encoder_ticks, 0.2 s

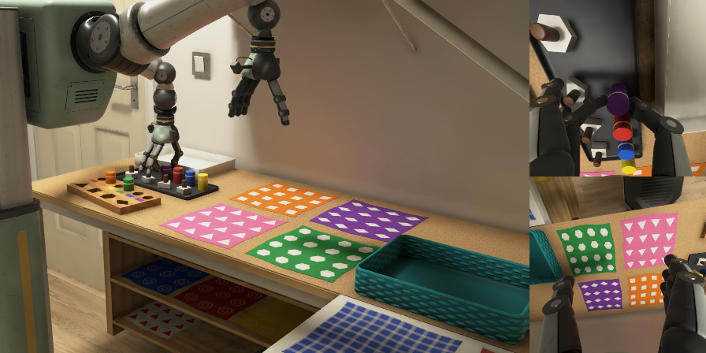R joints 161 64 -145 130 -84 28 54, 380 -363 1111, 0 1 -100, 1 100 1, 126, tips 0 -75 145, 23 74 147, 0 74 147, -23 74 147. L joints 91 29 -118 81 -63 5 -47, 580 207 828, 0 0 -100, 98 -19 0, 27, tips 0 24 145, 23 -82 144, 0 -21 146, -23 -79 145. Torso joints 761. Base. Camera -724 -1275 1373, 75 60 -28, 64 -77 3
3883,2780,397,3527,1093,2361,2659,126,0,-75,145,23,74,147,0,74,147,-23,74,147,3080,2375,708,2970,1332,2100,1509,27,0,24,145,23,-82,144,0,-21,146,-23,-79,145,761,0,0,2048

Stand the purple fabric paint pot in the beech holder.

3883,2780,397,3527,1093,2361,2659,126,0,-75,145,23,74,147,0,74,147,-23,74,147,3080,2375,708,2970,1332,2100,1509,12,0,15,142,23,-77,145,0,-8,142,-23,-78,145,761,0,0,2048
